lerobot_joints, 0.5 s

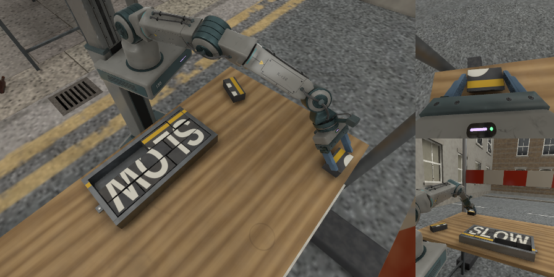R joints 11 73 23 44 -61 28 51, 916 -89 51, 68 -22 -70, -31 -95 -1, 85. Torso joints 542. Base. Camera 715 -597 698, -28 48 -83, 88 47 -2
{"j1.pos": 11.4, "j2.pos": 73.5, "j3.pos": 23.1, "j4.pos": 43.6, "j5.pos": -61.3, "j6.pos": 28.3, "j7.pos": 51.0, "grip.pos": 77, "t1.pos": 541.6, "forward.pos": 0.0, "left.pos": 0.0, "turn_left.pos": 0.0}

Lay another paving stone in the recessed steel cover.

{"j1.pos": 12.7, "j2.pos": 68.8, "j3.pos": 23.9, "j4.pos": 47.1, "j5.pos": -59.8, "j6.pos": 29.6, "j7.pos": 49.6, "grip.pos": 67, "t1.pos": 541.8, "forward.pos": 0.0, "left.pos": 0.0, "turn_left.pos": 0.0}
